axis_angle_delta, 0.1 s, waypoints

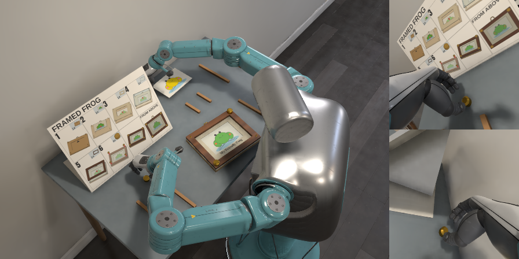R 741 -240 52, 6 4 -100, 83 55 7, 35, tips 14 22 124, 24 71 125, 7 72 126. L 561 145 51, 7 0 -100, -99 11 -7, 34, tips 15 -22 124, 24 -71 125, 7 -71 125. Base. Camera 150 722 1234, 21 -56 -80, -94 -33 -1

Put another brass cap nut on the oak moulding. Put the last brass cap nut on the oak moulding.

right position: 0.5 -0.2 -1.2; rotation: 0.00 -0.05 1.00 1.7; thumb: 0.0 0.0 0.0; index: 0.0 0.0 0.0; middle: 0.0 0.0 0.0
left position: 0.0 0.0 -1.2; rotation: 0.02 -0.45 -0.90 0.4; gripper: 3.4; thumb: 0.1 0.0 0.0; index: 0.0 0.0 0.0; middle: 0.0 0.0 0.0
base: -0.1 0.0 0.0
